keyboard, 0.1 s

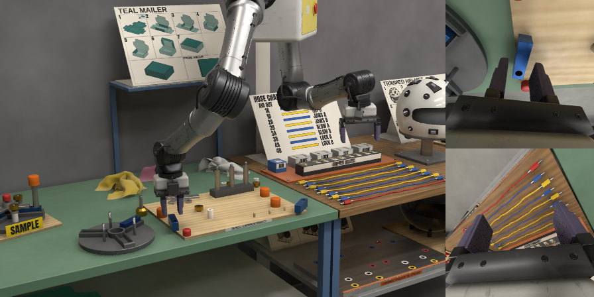R 423 451 1875, 6 100 3, -100 5 5, 94. L -158 609 1677, 0 100 0, 97 0 23, 34. Base. Camera 672, 0 25 97, 100 2 0

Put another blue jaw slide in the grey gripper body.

L> f2
